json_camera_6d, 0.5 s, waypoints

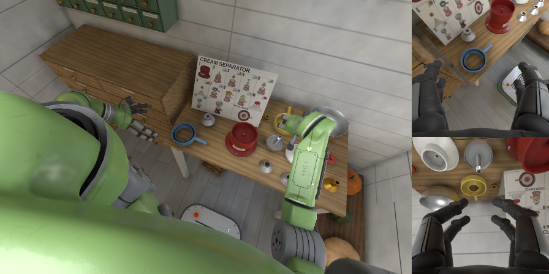R 362 -49 703, 24 -10 97, -91 -37 18, 40, tips 18 -28 147, 18 28 147, -18 28 147, -18 -28 147. L -232 -62 692, 64 14 76, 35 83 -45, 126, tips 18 74 147, 18 -74 147, -18 -74 147, -18 74 147. Base. Camera 828, 0 -48 -88
{"right": {"position": [0.362, -0.049, 0.703], "rotation": [-0.339, 0.923, 0.181, -0.911, -0.370, 0.183], "gripper": 0.040, "thumb": [0.018, -0.028, 0.147], "index": [0.018, 0.028, 0.147], "middle": [-0.018, 0.028, 0.147], "ring": [-0.018, -0.028, 0.147]}, "left": {"position": [-0.232, -0.062, 0.692], "rotation": [0.686, -0.547, -0.480, 0.346, 0.825, -0.447], "gripper": 0.126, "thumb": [0.018, 0.074, 0.147], "index": [0.018, -0.074, 0.147], "middle": [-0.018, -0.074, 0.147], "ring": [-0.018, 0.074, 0.147]}, "base": [0.000, 0.000, 0.000]}

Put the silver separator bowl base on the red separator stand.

{"right": {"position": [0.364, -0.002, 0.791], "rotation": [-0.317, 0.929, 0.194, -0.916, -0.352, 0.193], "gripper": 0.040, "thumb": [0.018, -0.027, 0.146], "index": [0.018, 0.028, 0.147], "middle": [-0.018, 0.028, 0.147], "ring": [-0.018, -0.028, 0.147]}, "left": {"position": [-0.233, -0.014, 0.779], "rotation": [0.685, -0.547, -0.480, 0.345, 0.825, -0.447], "gripper": 0.126, "thumb": [0.018, 0.074, 0.147], "index": [0.018, -0.074, 0.147], "middle": [-0.018, -0.074, 0.147], "ring": [-0.018, 0.074, 0.147]}, "base": [0.000, 0.000, 0.000]}
